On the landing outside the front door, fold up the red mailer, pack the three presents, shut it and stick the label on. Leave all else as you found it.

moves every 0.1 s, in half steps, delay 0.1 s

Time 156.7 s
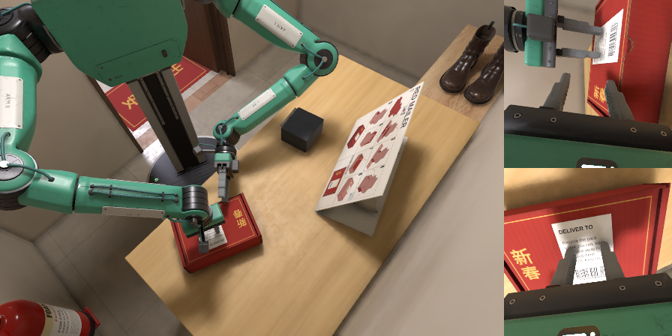C559 R451728331500600500408500462036e370628325 L463719354495523403501597523050e538672448

R498518502 L548488516
R497516505 L518498507502500500500
R491500516
R486488530
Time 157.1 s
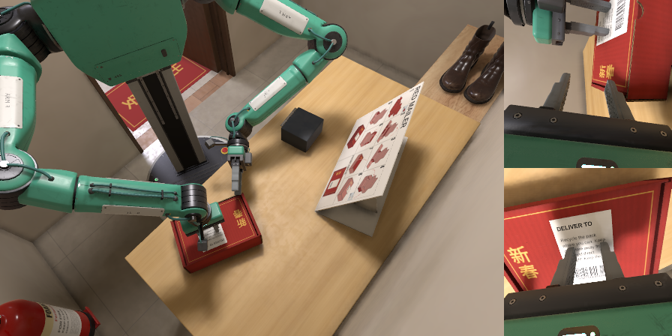C559 R451728331501600499408500462035e369628325 L471717357495526404501597526050e544664455

R480490543
R481502547
R484520532
R492526512e507510503 L498502500
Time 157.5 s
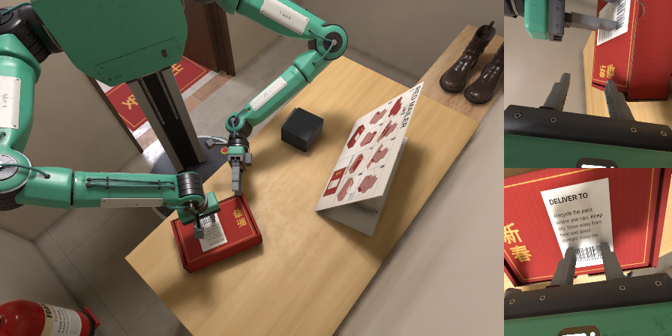C559 R447728339500600500408500462036e368627325 L471717357495526403501597526050e544664456

R498518502
hold
hold
hold
hold
